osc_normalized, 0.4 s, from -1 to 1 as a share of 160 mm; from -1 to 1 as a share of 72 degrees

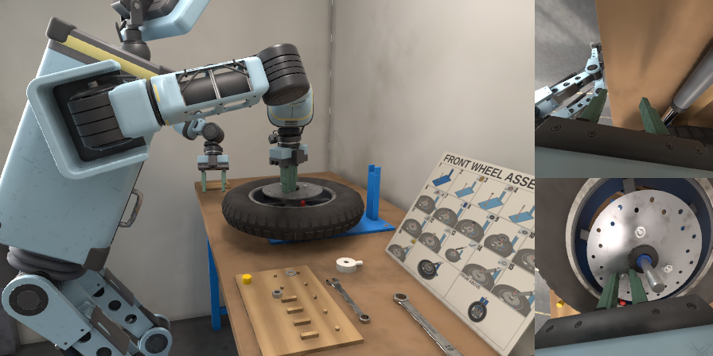R 493 25 148, 0 -1 -100, 88 48 -1, 20. L 317 359 70, -9 -40 -91, 98 -19 -1, 57. Base. Camera 158 -994 449, 25 94 -25, 97 -26 -2

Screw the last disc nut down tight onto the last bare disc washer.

[0.001, -0.004, 0.035, 0.003, 0.001, 0.415, 0.64, 0.000, 0.000, 0.000, 0.000, 0.000, 0.000, -0.04, 0.000, 0.000, 0.000]
